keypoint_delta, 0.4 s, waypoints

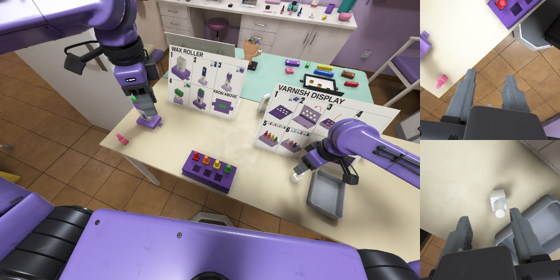R 350 510 206, -1 100 1, 91 1 40, 50. L -156 273 283, 0 100 0, 24 0 -97, 36. Base. Head 7 57. Camera 1434, 0 84 54, 100 0 0

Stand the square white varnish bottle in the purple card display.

R517530497502501496501500499 L500500501499500499499500499 B500500500
